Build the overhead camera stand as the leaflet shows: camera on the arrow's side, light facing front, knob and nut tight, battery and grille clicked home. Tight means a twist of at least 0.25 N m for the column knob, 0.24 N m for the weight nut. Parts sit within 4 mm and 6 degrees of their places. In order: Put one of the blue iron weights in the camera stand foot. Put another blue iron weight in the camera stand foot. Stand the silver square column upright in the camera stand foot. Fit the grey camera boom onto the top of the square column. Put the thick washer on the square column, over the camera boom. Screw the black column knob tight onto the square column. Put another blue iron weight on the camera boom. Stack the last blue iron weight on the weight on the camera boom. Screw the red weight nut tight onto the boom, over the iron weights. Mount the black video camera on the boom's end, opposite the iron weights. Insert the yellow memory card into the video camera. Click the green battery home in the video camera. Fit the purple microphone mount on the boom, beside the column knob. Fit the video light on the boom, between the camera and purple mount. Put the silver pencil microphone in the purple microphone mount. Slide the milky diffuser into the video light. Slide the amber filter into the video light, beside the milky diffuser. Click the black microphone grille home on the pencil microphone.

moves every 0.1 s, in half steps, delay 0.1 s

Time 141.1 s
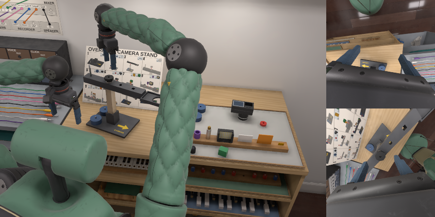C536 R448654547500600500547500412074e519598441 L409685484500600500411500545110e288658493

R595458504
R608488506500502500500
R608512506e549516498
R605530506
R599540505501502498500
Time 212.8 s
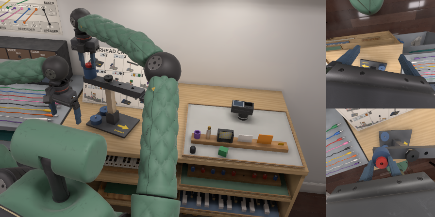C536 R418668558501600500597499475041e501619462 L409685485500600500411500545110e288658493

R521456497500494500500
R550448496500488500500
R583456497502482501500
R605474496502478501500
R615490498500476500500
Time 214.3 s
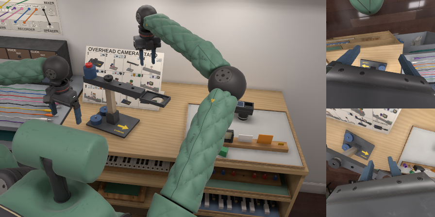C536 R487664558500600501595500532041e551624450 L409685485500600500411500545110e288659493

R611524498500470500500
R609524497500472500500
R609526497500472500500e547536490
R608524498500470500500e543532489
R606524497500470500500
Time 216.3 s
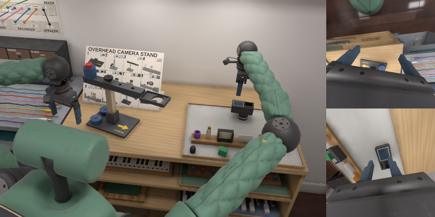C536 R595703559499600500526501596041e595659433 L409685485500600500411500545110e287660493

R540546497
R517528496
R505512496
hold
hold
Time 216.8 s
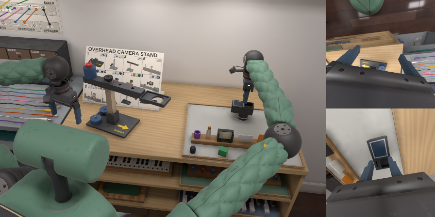C536 R602712559500600500524500597041e597665432 L409685485500600500411500545110e287660493

R501504498500500500535
R501512498e488508518
R499516497
R499514497
R500516496
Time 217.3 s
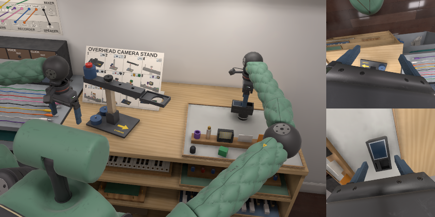C536 R602715559500600500524500597076e597665432 L409685485500600500411500545110e287660493

R502518497
R501526498
R501534498
R499534497
R500524496
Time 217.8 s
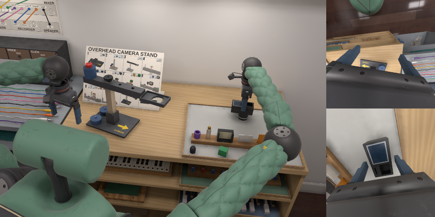C536 R602722560500600500524500597076e598668432 L409685485500600500411500545110e287660493

R499510497
hold
R499498497
hold
R500498496500500500460
R499498497500500500460
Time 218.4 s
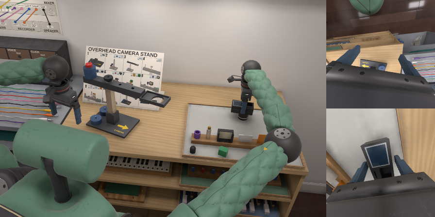C536 R602725559500600500524500597076e598670432 L409685485500600500411500545110e287660493

R501498498500500500460
R501496498500500500460
R500496496500500500490
R500496496502500501490
R500496496502500501490
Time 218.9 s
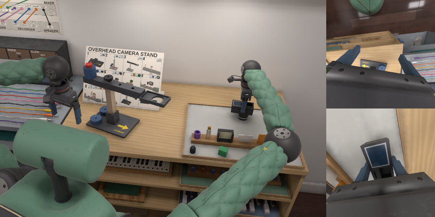C536 R602725559500600500524500597058e598670432 L409685485500600500411500545110e287660493

R499490497
R499480497
R493460496500502500500
R485440490
R468418484500504500500
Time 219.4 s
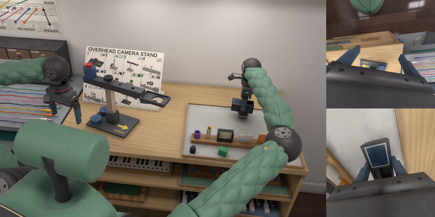C536 R602720559500600500525500597058e598668432 L409685485500600500411500545110e287660493

R450408477500504500500
R435410472500504500500
R430418469500504500500e490460493
R424420467500506500500e489460495
R422426466500506500500e488464497
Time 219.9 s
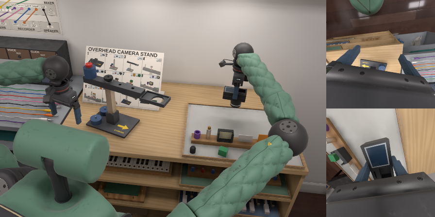C536 R587699553501600500528500596058e598657427 L409685485500600500411500545110e287660493

R417428463500506500500e488466497
R415432462499506502500e487466499
R414434464499506502500
R412436462500504500500
R412440462500504500500
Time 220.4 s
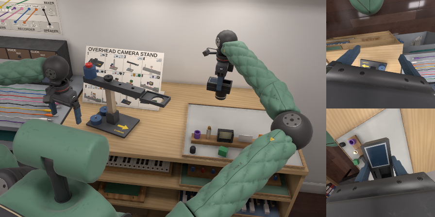C536 R564682545501600500533500594058e597646423 L409685485500600500411500545110e287659493

R411442461499506502500
R409444460499506502500
R406446461500506500500e474466507
R406450461500506500500e473466509
R403452459500506500500e471468512
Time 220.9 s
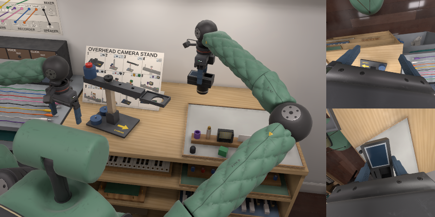C536 R541669535501600500538500593058e593637422 L409685485500600500411500545110e287660493

R405456460e472472513
R403460459502504501500e470470514
R401464458501506503500e468472517
R401474458e466476519
R403492459500504500500
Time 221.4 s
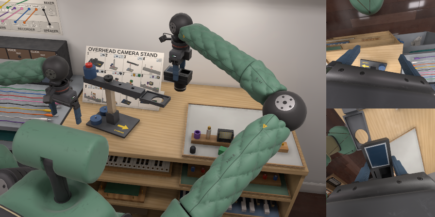C536 R515660525501600500542500591058e586628422 L409685485500600500411500545110e287659493

R412508462
R441524474
R472528484499500502500
R494518494
hold
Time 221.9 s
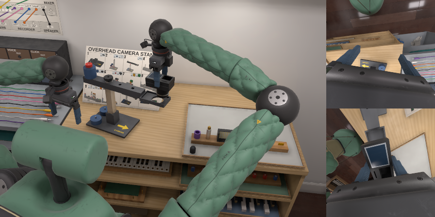C536 R499665519501600499543500590058e582625424 L409685485500600500411500545110e288659493

hold
hold
hold
R502496497
hold
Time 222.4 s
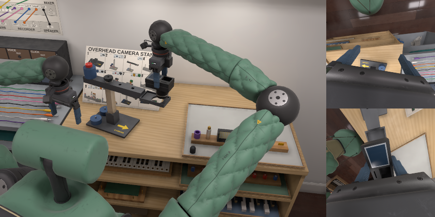C536 R499665519501600499543500590058e582626425 L409685484500600500411500545110e287659493

R504498498
R502496497
hold
hold
R487500501500502500500
R475504505
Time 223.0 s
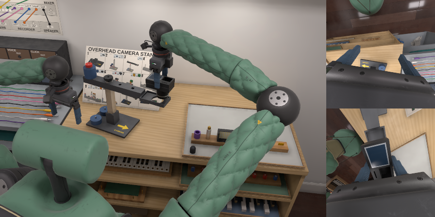C536 R500665519501600499543500590058e582626425 L409685485500600500411500545110e288659493

R474512507
R482516502e487506520
R492518497e495508516
R498516496e499510513
R502516497e499514513
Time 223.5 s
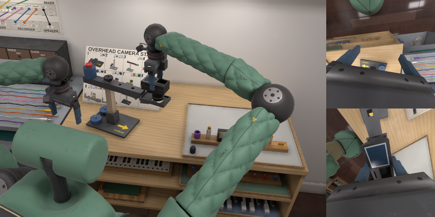C536 R494669520501600499544500590058e580626428 L409685485500600500411500545110e288659493

R502514497e500514512
hold
R499498497
hold
hold
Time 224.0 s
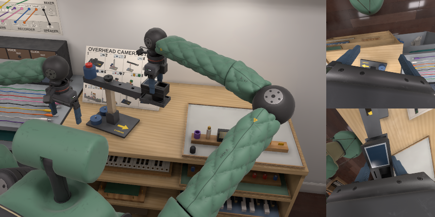C536 R494673520501600499544500590058e581627429 L409685485500600500411500545110e288659493

R502496497
hold
R502500497502500501500
R501508498503500502500
R502514501505500503500
R502518501
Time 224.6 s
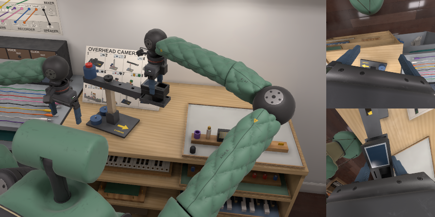C536 R494674520500600500544500590058e581628428 L409685485500600500411500545110e288659493

R502516501503498502500
R500512500
R500506500
R499504497
R500502496
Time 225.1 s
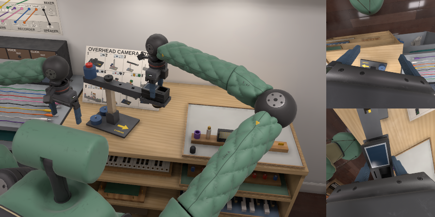C536 R495679521499600502543499590058e583631429 L409685485500600500411500545110e287659493

R502502494
R503500492499500502500
R503498495497498501500
R501498498497500498500
R500500500496500495500
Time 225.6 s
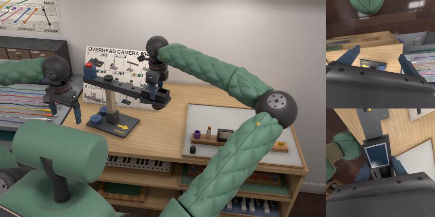C536 R495680521498600501543500590058e584632429 L409685485500600500411500545110e287659493

R498500499
R498498499499500497500
hold
hold
R502496497502500501500
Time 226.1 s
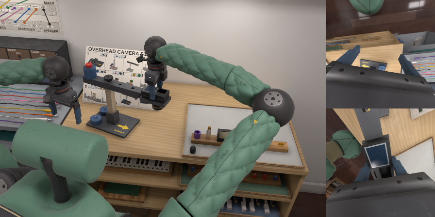C536 R495681521501600499543500590058e582631430 L409685485500600500411500545110e288659493

hold
hold
R501496498500500500510
hold
hold
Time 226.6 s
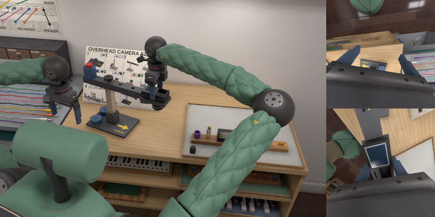C536 R495681521501600499543500590058e582631430 L409685485500600500411500545110e288659493

hold
R500488496
R500470496
R508450495e489484498
R523438494500498500500e495482490
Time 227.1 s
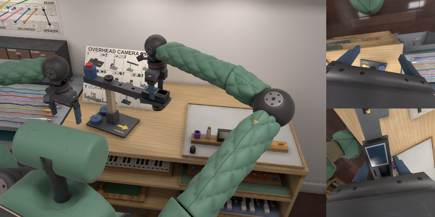C536 R495679521501600499543500590068e582631430 L409685485500600500411500545110e288659493

R551442490500496500500e512492477
R584462488500496500500e535510468
R605486485500496500500e548524462
R612500484500494500500e550530459
R608510484500492500500e548534459
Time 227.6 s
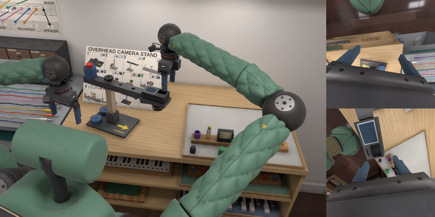C536 R513668519501600500540500592068e591631418 L409685484500600500411500545110e288659493

R608514484500494500500e547536461
R609518482500494500500e548538459
R609522482500494500500e545538460
R608526484500492500500e541538462
R610528485501492498500
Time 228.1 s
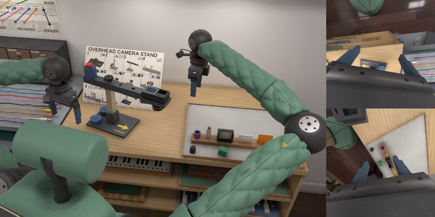C536 R538673516500600499535501594068e601637408 L409685484500600500411500545110e287659493

R607530486501492498500
R603532483500494500500
R603534483500494500500e528538468
R605536485500492500500e526534467
R601534484500492500500
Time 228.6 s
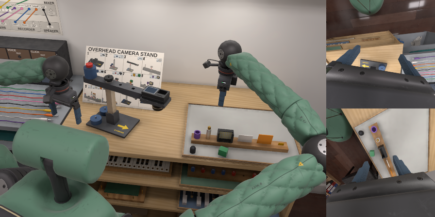C536 R566682512500600500529500596068e611647396 L409685485500600500411500545110e287660493

R601536484501494498500
R603542483501494498500
R601542484500492500500e518534476
R602546485500492500500e516532479
R600546486500494500500e514532483
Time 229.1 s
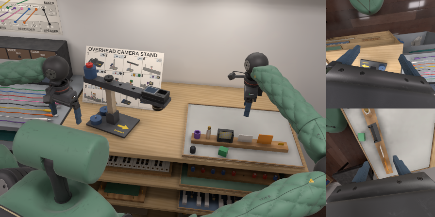C536 R592692509500600500522500598068e618656386 L409685484500600500411500545110e287660493

R598548485500494500500e513534487
R598552485501494498500e513536487
R595556485501494498500e512538489
R592560486501494498500e509534497
R582564487500494500500
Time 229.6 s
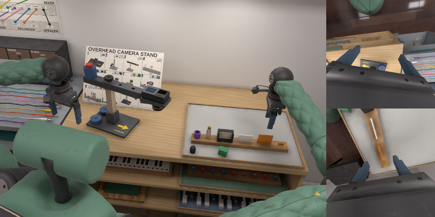C536 R618706506500600500517500599068e622664380 L409685484500600500411500545110e287660493

R573566490500496500500
R556564491
R532552495
R511530498
R501512498
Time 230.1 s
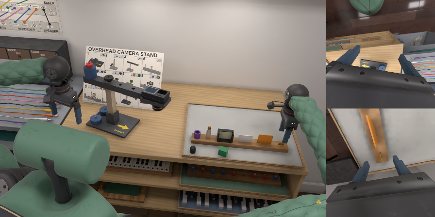C536 R635724504499600500513501599068e624673377 L409685484500600500411500545110e287660493

hold
hold
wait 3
R496496500
hold
hold
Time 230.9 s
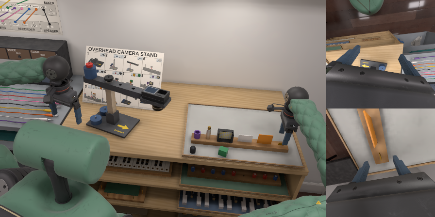C536 R635725504500600500514500599068e624673377 L409685484500600500411500545110e287660493

R498496499
hold
R498496499500500500460
R499502497500500500460
R499508497500498500460
R500512496500498500460
R500514496500500500476
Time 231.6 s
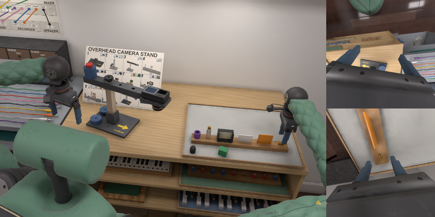C536 R634725504500600500513500599044e624673377 L409685484500600500411500545110e287660493

R500514496
R499514497
R501514498
R499518497e498502511
R499518497e498504511
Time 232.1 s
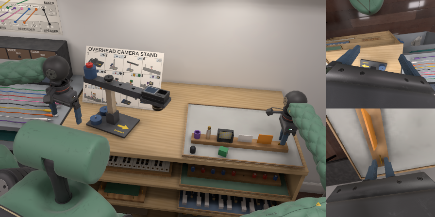C536 R635730503500600499513501599020e624675377 L409685484500600500411500545110e287660493

R498516499
R498512499
hold
hold
hold
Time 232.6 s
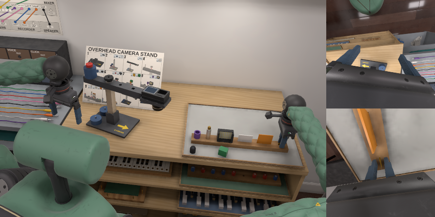C536 R635734503500600500513501599020e624676377 L409685484500600500411500545110e287660493

R499496497501498498480
hold
R498496499500500500500
hold
R498494499
R499488497
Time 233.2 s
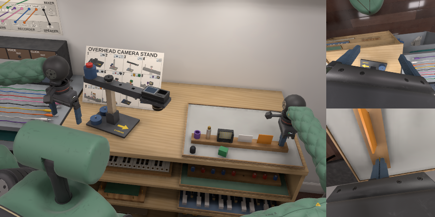C536 R635734503500600500513500599001e624676377 L409685484500600500411500545110e287660493

R499478497
R499468497
R498458499
R496446500502502501500
R493432500
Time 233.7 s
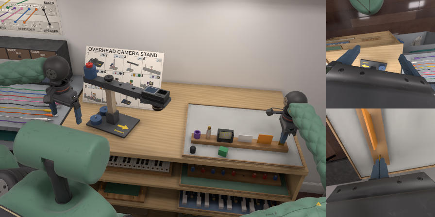C536 R635728503500600500513500599001e624674377 L409685484500600500411500545110e287660493

R486414500503504502500e492470512
R474400500503504502500e491464511
R461396501503506502500e490464512
R448398502503506502500e489466514
R437402505505506503500e488466518
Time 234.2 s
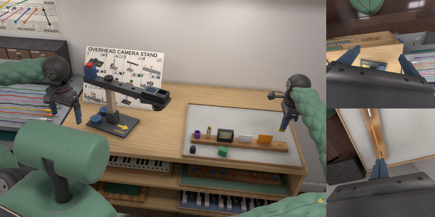C536 R630707504498600503516498599001e623666376 L409685484500600500411500545110e287660493

R430414505505506503500e489470514
R424420503505506503500
R415428502505506503500
R409434505505506503500
R403442506505506503500
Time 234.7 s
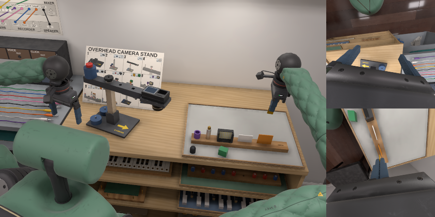C536 R612685505496600507522494597001e620658377 L409685484500600500411500545110e287660493

R401446505505506503500e485470524
R398452503505506503500
R395456504505506503500
R394462505505506503500
R393466507505508503500e482474531
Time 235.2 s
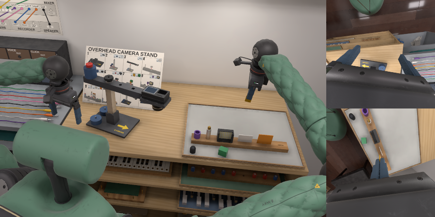C536 R586672507495599512527490596001e617650381 L409685484500600500411500545110e287660493

R392472504505508503500e479470532
R390472505508506503500
R391476503508506503500
R394480505505506503500
R392484504505506503500e475474543
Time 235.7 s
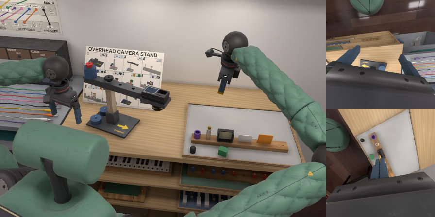C536 R555665509494598518534485593001e611642390 L409685484500600500411500545110e287660493

R392488504505506503500e471470541
R391490503505506503500
R392492504505504503500
R390494505506504502500
R391498503506506502500e461472553
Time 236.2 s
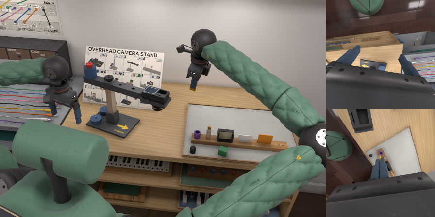C536 R529663511493597522539482590001e605636398 L409685484500600500411500545110e287660493

R394504503e459472552
R398508503503504502500e458476554
R413512501e463488550
R441514500e473496538
R467512500
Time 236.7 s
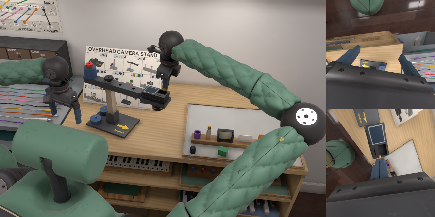C536 R502665513493596526542479588001e595628410 L409685485500600500411500545110e287659493

R488506497
R498500496
hold
hold
hold
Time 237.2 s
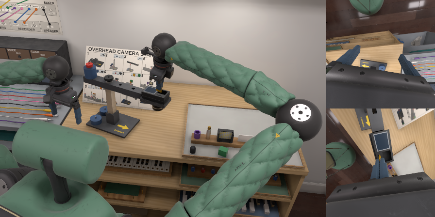C536 R498667513493596526542480588001e593628412 L409685484500600500411500545110e288659493

hold
R503498495
hold
hold
hold
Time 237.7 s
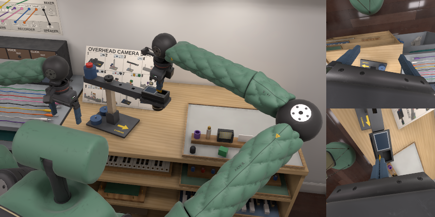C536 R498667513493596526542480588001e593628412 L409685485500600500411500545110e287659493

R500504496
R502510494
R502512494500502500500
R502510497
R502508497
R502506497
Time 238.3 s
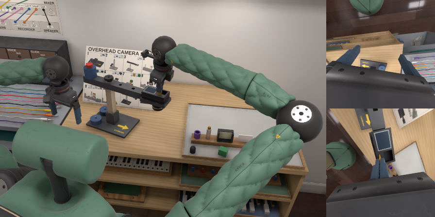C536 R498670512493596526543480588001e594629412 L409685485500600500411500545110e287660493

R500502496
R502500494
R503500495496500502500
R505498496490500505500
R506498499482500505500
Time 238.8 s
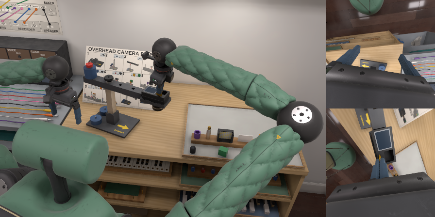C536 R498671512493597525543481588001e594630412 L409685484500600500411500545110e287660493

R503500499477500502500
R499502502476502496500
R499502502479502491500
R499500502483500486500e464482537
R498502499485500486500
